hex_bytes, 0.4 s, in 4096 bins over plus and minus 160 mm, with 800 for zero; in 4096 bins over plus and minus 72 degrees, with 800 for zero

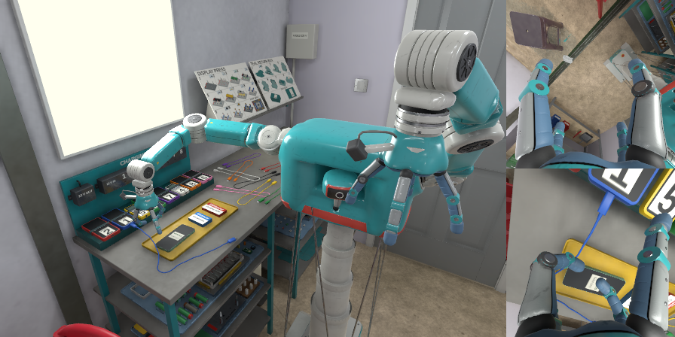R -393 662 956, -1 100 1, 80 0 61, 26, tips 0 -20 111, 94 0 110, 0 20 111, -94 0 111. L 215 255 390, -1 100 0, -84 -1 54, 126, tips 0 73 123, 73 0 123, 0 -73 123, -73 0 123. Base. Camera 741, -1 42 91, 100 2 0

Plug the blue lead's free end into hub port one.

408B9D7407FE7F4BA2CB4800800800800800800800800800800800800800800800800800800000800800800800800800800800800800800800800800800
